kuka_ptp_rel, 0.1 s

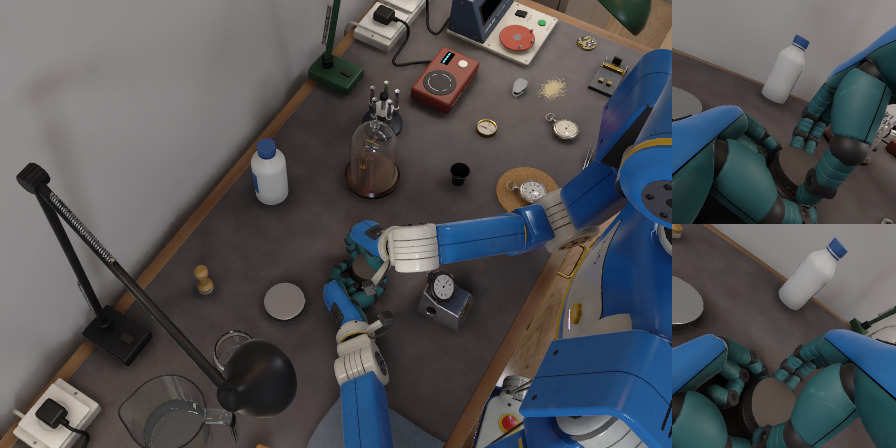R joints 12 8 -37 112 -24 -106 69, 470 -90 35, 0 0 -100, 78 -62 0, 50, tips 14 12 124, 24 77 125, 7 78 125. L joints 38 37 -79 89 74 9 52, 473 -84 12, -19 -92 -35, -98 20 0, 36, tips 15 -10 124, 15 -76 125, 6 -45 62. Torso joints 606. Camera 270 595 1309, 19 -50 -85, -94 -34 -1

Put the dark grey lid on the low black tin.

R: GRIP(35.3)
R: SET_thumb({thumb_x 0.0, thumb_y -1.7, thumb_z 0.0})
L: PTP_REL {A1 0.07, A2 0.05, A3 -0.10, A4 0.01, A5 -0.04, A6 0.10, A7 0.12}
L: GRIP(20.8)
